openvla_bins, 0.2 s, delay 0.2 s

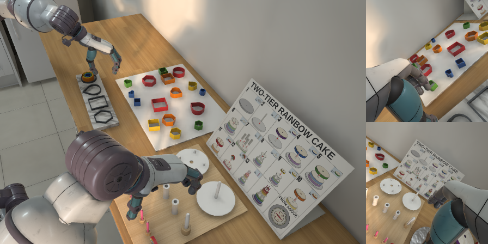R -47 167 659, -6 71 70, 84 -35 42, 119, tips 21 -14 152, 30 130 154, 6 130 155. L -335 -223 1274, -4 72 69, -97 15 -21, 58, tips 21 -19 153, 34 -97 155, 9 -97 155. Base. Camera 1711, 6 -71 -70

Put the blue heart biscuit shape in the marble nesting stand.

128 128 128 128 128 128 255 128 128 128 128 128 128 128 128 128 151 139 122 131 94 94 124 128 128 128 128 128 128 128 128 128 128 128 128
